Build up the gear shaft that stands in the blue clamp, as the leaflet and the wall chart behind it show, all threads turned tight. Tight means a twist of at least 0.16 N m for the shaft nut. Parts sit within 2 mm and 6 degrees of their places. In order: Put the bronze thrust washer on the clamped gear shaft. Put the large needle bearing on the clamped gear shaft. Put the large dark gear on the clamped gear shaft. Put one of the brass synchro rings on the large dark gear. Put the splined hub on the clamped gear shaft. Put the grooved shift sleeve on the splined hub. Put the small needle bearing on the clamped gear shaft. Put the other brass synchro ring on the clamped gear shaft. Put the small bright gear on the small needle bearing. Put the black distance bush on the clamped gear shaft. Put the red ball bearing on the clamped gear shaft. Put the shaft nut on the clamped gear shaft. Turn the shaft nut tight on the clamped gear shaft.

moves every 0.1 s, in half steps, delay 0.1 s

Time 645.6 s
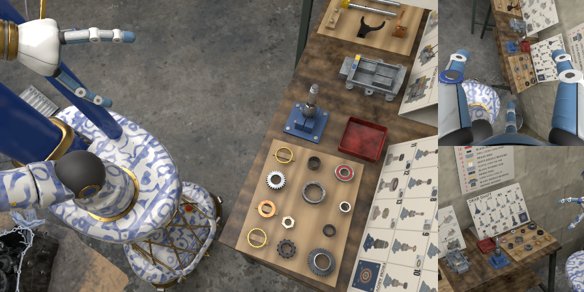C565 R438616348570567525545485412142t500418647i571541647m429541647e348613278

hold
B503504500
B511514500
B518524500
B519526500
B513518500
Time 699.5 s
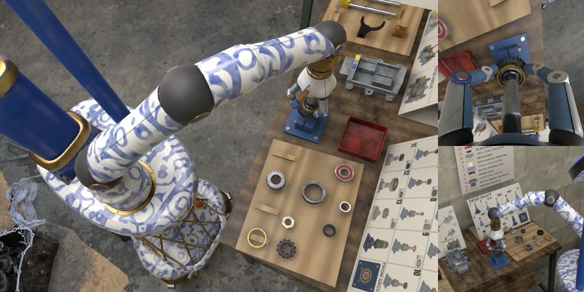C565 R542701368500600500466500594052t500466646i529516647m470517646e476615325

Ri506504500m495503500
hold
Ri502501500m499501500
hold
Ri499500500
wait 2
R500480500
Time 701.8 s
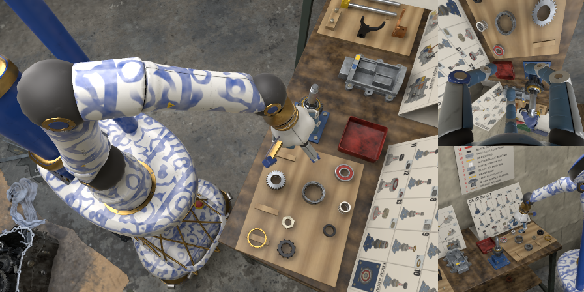C565 R532684327539592502461515591056t500464646i531518647m469518646e437589312

R479554415498496502500
R479556415497494508500
R480556413497494514500
R481554415497494518500
R482554413496494524500
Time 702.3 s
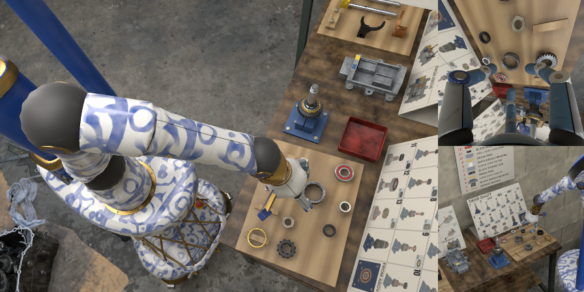C565 R527699304533594502455514588056t500464646i531518647m469518646e439591303

R482554413496496526500
R482552411496496530500e549536457
R483548415496496530500
R485542427498498528500
R488530441499498522500
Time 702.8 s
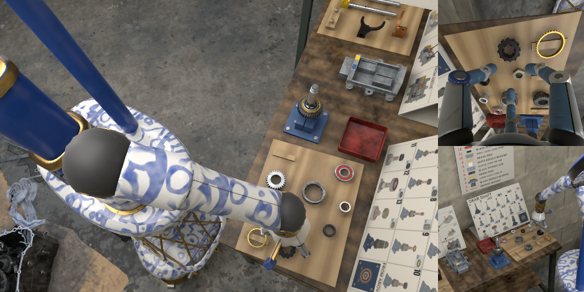C565 R521713281508600501449504586056t500464646i531518647m469518646e451600290

R494516468497498514500
R499504490
hold
hold
R500508500500514500500
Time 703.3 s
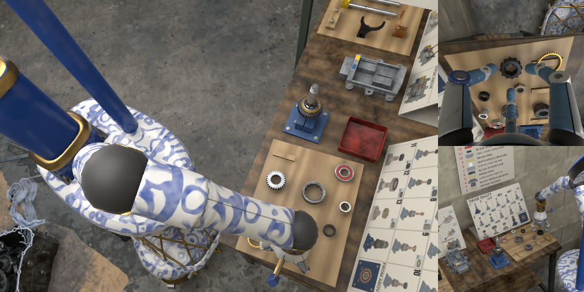C565 R520716275500600500448500585056t500464646i531518647m469518646e456604286

R498518500500526500500
R498526500500524500500
R500528498500514498500
R500526500
R500518500500502500500
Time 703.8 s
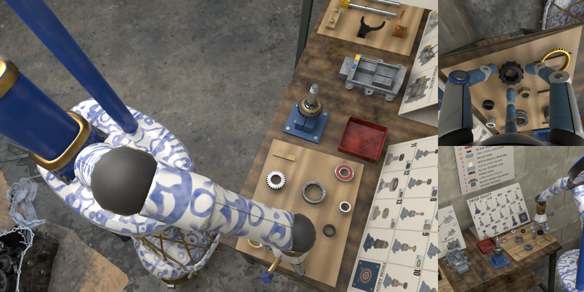C565 R520722274501600500462500593056t500464646i531518647m469518646e458606286

R498510500
hold
hold
hold
Rt500502501i497498500m502499501
Rt500504501i495497500m504498501
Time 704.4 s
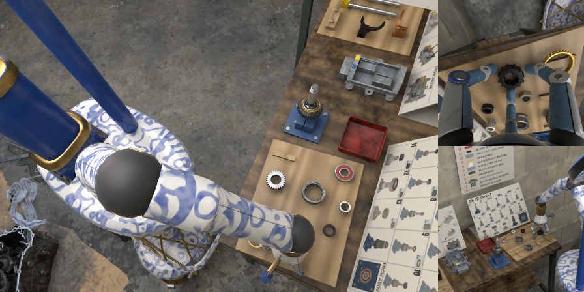C565 R519724274500600500463500593056t500464646i531518647m469518646e459607285

Rt500505500m504498500
Rt500506500i495497500m505497500
Rt500506500i495497500m505497500
Rt500506500i495497500m505497500
Rt500502499i498499499m502499499
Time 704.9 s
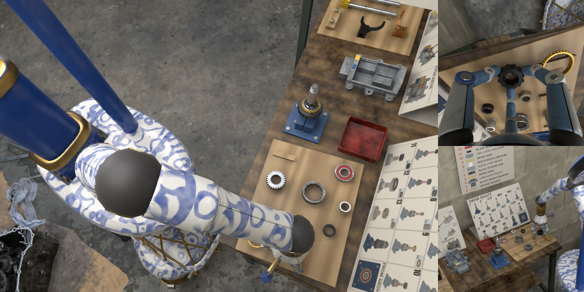C565 R519724274500600500463500593043t500471648i525515647m474515647e459607285

Rt500508497i491494496m509495496
Rt500514494i483490492m517490492
Rt500518493i478487489m521488490
R500496500
R500478500i480488490
R502458504500500498500
R504442526501500488500
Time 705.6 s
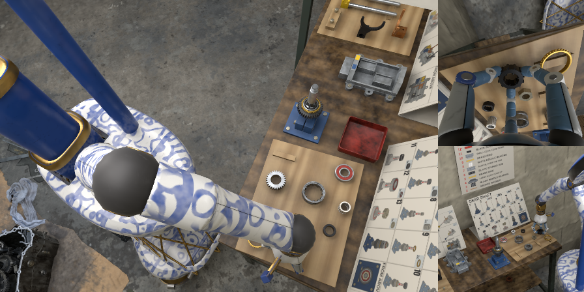C565 R520721274500600500463500593039t500473646i523514646m476514646e459606286

R509432549502500476500
R512428567500500470500
R513430577502500468500
R517434583502502470500
R517438583502502474500
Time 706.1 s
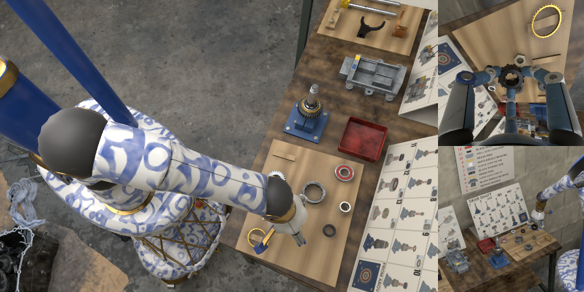C565 R523703290524597500464509593039t500473646i523514646m476514646e445595296

R518440587503500478500
R520440589503500482500
R520444589503502488500
R522446588
R522448590
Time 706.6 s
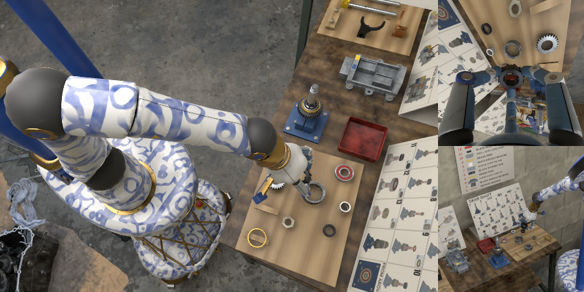C565 R529687314540592501467513594039t500473646i523514646m476514646e434589308

R524450594500500504500
R524454596499500512500
R526458598501500518500
R528464598501502522500
R528468602500502526500
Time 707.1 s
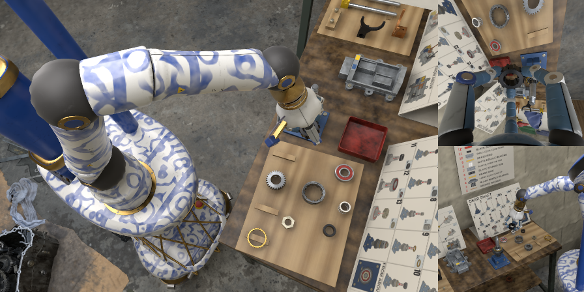C565 R535675339530595501467510594039t500473646i523514646m476514646e440591313

R529480604500500530500
R530492600500500532500
R525504586498500528500
R518512565499500522500
R510508535501500512500
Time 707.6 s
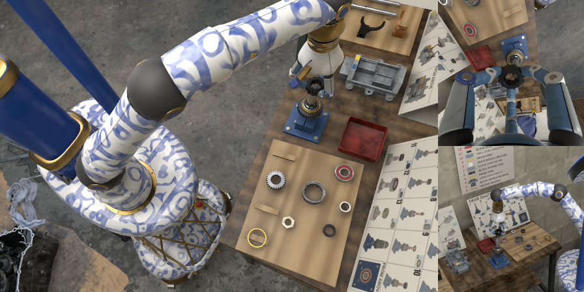C565 R541672365504600499466502594039t500473646i523514646m476514646e467606322

R503504510
hold
hold
R500514500500498500500
R500528498
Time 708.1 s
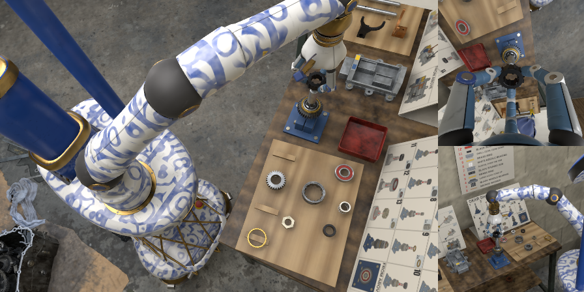C565 R542673368500600500466500594039t500473646i523514646m476514646e472611326

R500534498
R500536500
R500540500
R498544500
R498548498
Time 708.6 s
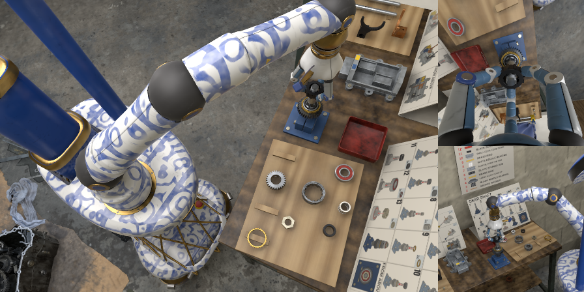C565 R542684368500600500466500594039t500473646i523514646m476514646e473612325

R500550498
R500544500
R500534500
R500526500
R500520498t500512495i485490493m515491493
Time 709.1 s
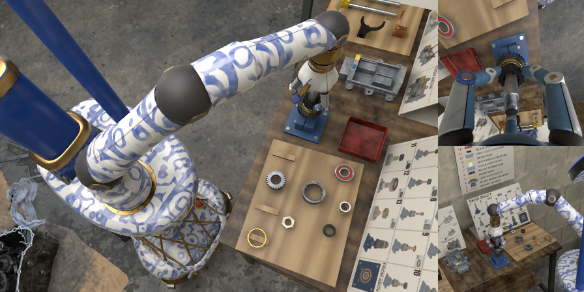C565 R542696368500600500466500594039t500473646i523514646m476514646e475614325

R498510500t500504498i495497498m505497498
R498502500t500499500i500501500m499500500
Rt500499500i501501500m499501500
Rt500499500i501501500m499501500
Rt500498500i502501500m499501500
Rt500494500i505502500m496503500
Rt500492500i506503500m493504500
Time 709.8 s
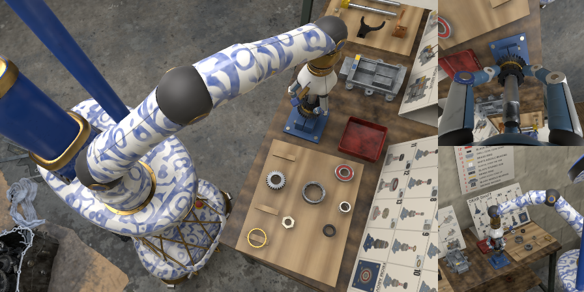C565 R542698368500600500466500594045t500470647i526516647m473515646e476615325

Rt500495500m496503500
Rm498501500
Ri501500500
hold
hold
R500480500t500494500i505503500m495503500
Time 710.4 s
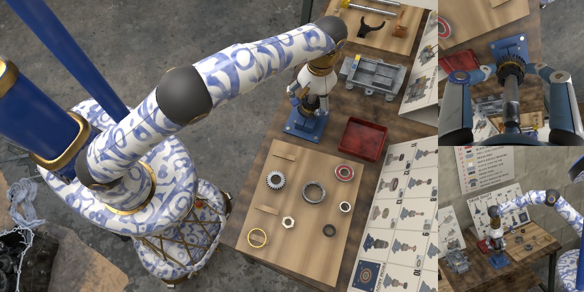C565 R542698368500600500466500594057t500463647i532518647m468518646e476615325

R500458500
R500434500
R500420498500500498500
R499412490501500492500
R498420476503500484500
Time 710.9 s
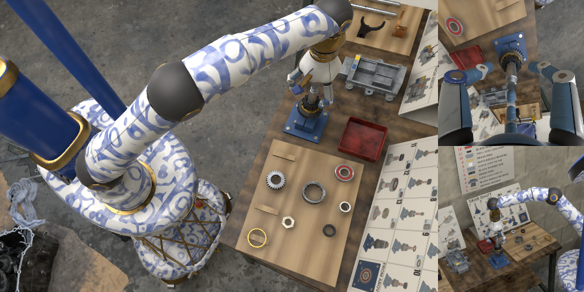C565 R542683367502600500466500594068t500458647i536521647m464521646e473612325

R495454448506500476500
R495488422506500470500
R494516407506500468500
R492534405504500470500
R494546407503500478500
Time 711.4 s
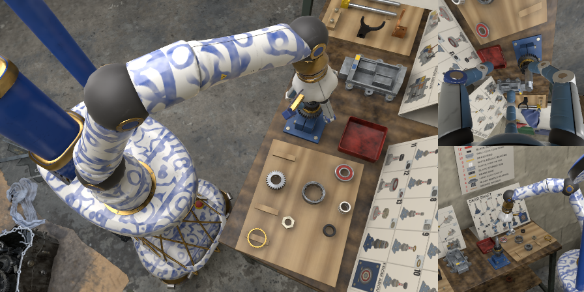C565 R541677350526596505466504594069t500458647i536521647m464521646e455598315

R496552410503500488500
R497560416
R499566422498500506500
R501568426495500516500
R500572430494500524500
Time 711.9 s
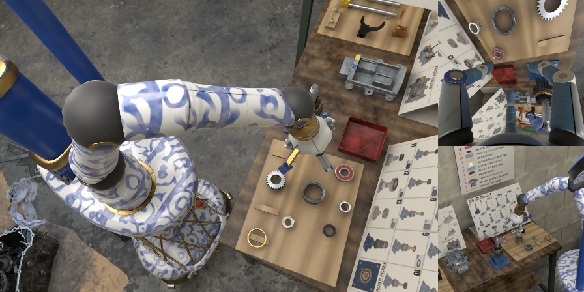C565 R541693327531595505466506594069t500458647i536521647m464521646e450596306

R502574440494500528500
R501576446494500532500
R503566458494500530500
R502556468494500526500
R499530484497500516500
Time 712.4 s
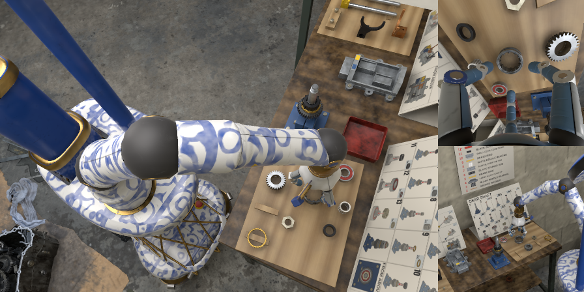C565 R541712312505600501465501594069t500457647i536521647m464521646e467608298

R498510494
hold
hold
R502514502500492500500
R502530502500486500500
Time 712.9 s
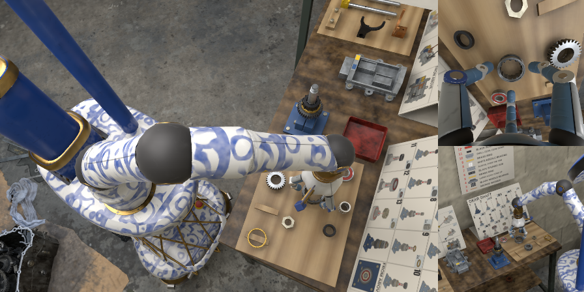C565 R540715311500600500464500593069t500457647i536521647m464521646e471612298

R502534502500490500500
R498528500
R498520500
R500514500
R500508500
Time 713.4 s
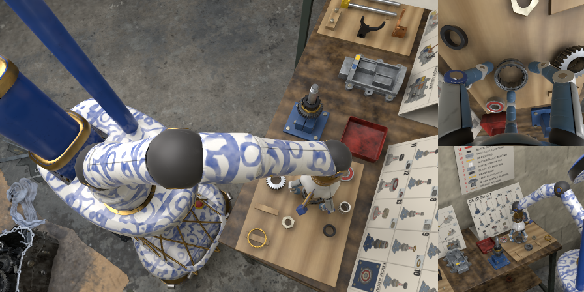C565 R540723311500600500459500591069t500457647i536521647m464521646e474615297

hold
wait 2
Rt500505500i496497500m504497500
hold
Rt500505500i496497500
Rt500505500i495498500m504498500
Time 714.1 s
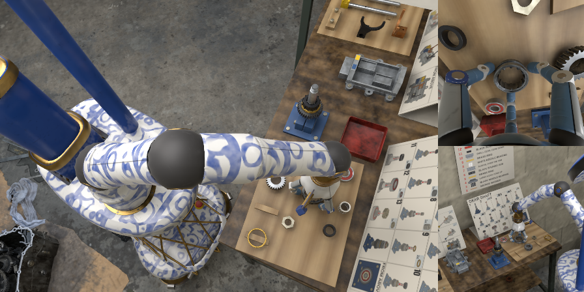C565 R540723311500600500459500591063t500461647i534519647m466519646e474616297

Rt500505500i495498500m504498500
Rt500501500i499500500m504498500
Rt500503499i496498499m503498499
Rt500510497i488493496m511494496
Rt500516495i480488493m518490493
Rt500518494i478487491m521488492
R500488500
R500472500
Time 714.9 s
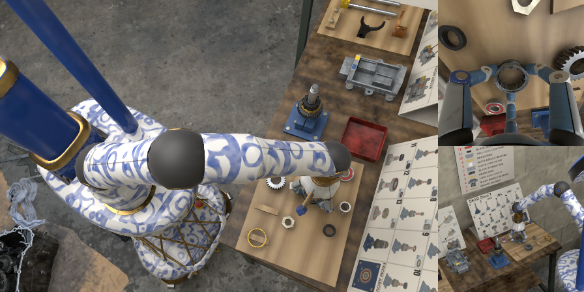C565 R541723311500600500459500591053t500466646i530518646m470517646e474616297

R500450504501500492500
R497432510503500482500
R495420522506500474500
R496418536506502468500
R497420550506504468500
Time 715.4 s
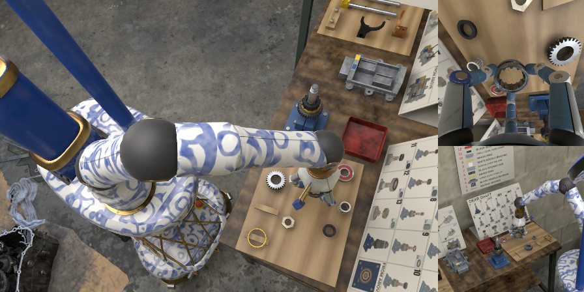C565 R541709314512599502459503591053t500466646i530518646m470517646e464606298

R498422560506502472500
R500422568505502478500
R499426574505504484500
R501432578502504494500
R503436580502504504500
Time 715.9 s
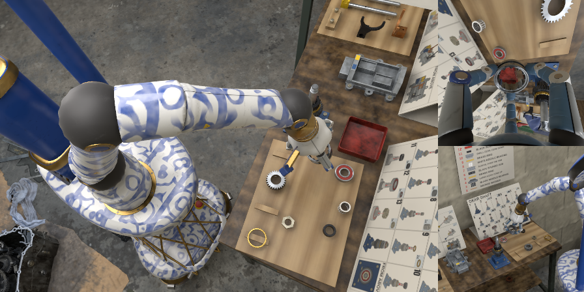C565 R541688330535594506463508593053t500466646i530518646m470517646e448595307

R505440584499502514500
R504444586497502522500
R506452589496504528500
R508462591496504532500
R507482581496502532500
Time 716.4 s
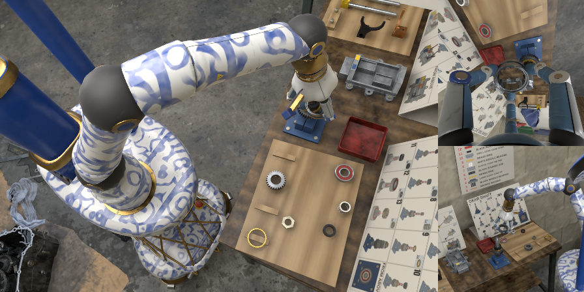C565 R541673353522598503466504594053t500466646i530518646m470517646e456598315

R506506567494500530500
R503516542497500520500i479486492m520490493
R501512518499500510500
R498502502
hold
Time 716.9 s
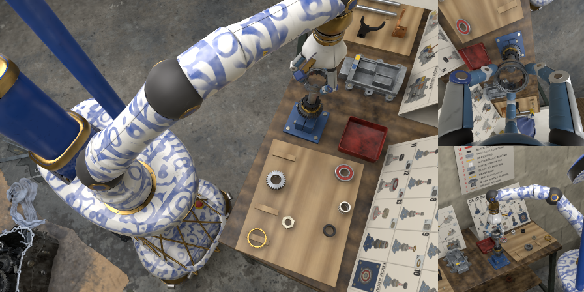C565 R542672368500600500466500594053t500466646i531517646m471517646e472611325

hold
R502512500500502500500
R502528500500504500500
R502548500
R500560500i478487491m519488493
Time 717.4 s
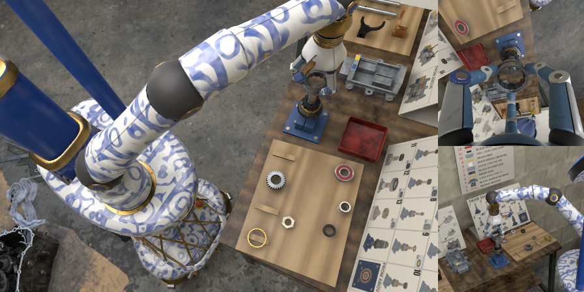C565 R542676368500600500467500595053t500466646i531517646m471517646e473612325

R502564500498500506500
R504558500495500512500
R504544500
R500528500
R498516500500500500500
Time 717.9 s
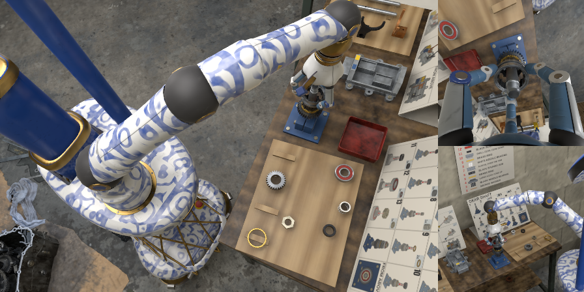C565 R543691368494600498468500595053t500466646i531517646m471517646e478618327

R500508500
R496504498
R492500495
R494502498
R498502500
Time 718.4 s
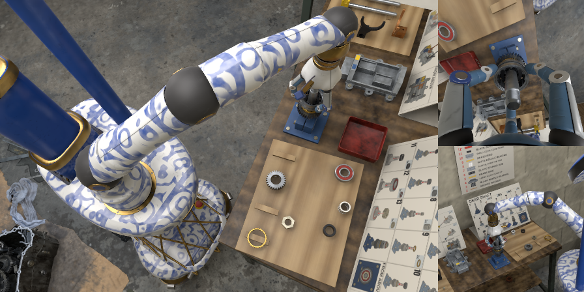C565 R542694368494600498468500595053t500466646i530518646m470517646e478618326

R500504500502500494500
R500508500505500488500
R500510500
R500512500
R500512500
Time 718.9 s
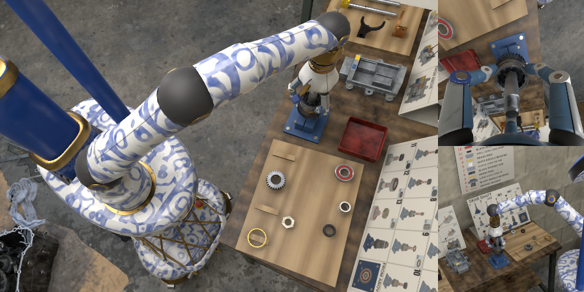C565 R542696368500600500468500595053t500466646i530518646m470517646e476615324

R500508500t500513496i484490494m515492494
R500504500t500504499i494496499m505497499
Rt500499500i501500500m499500500
Rt500499500i501501500m499501500
Rt500499500i501501500m498501500
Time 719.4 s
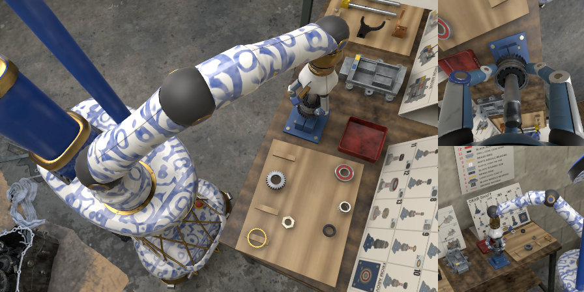C565 R542698368499600500468500595056t500464646i532518647m469517646e476616324

Rt500498500i501501500m498501500
Rt500494500i504503500m495503500
Ri505503500
Ri504502500
hold
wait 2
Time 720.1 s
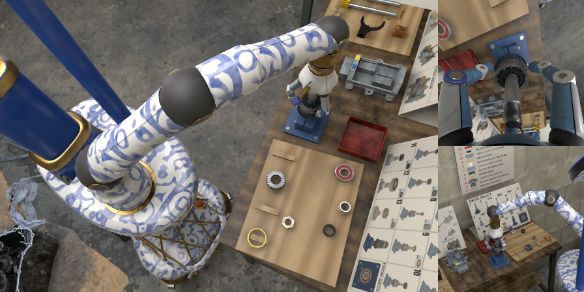C565 R542698368499600500468500595068t500458646i537521647m464521646e477616324

R498480500
R498456500
R500430500
R502416496500500498500
R503432480501500490500
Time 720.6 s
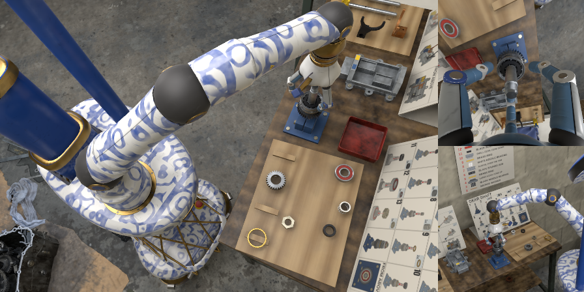C565 R542687368500600500468500595069t500458646i537521647m464521646e475614325

R507462458503500480500t500503500i497499500m502499500
R512498439504500472500t500508500i493496500m507496500
R515524425504500468500t500512500i490494500m510494500
R517540415504498466500t500512500i489494500m510494500
R520544409504498468500t500502500i497498500m502499500
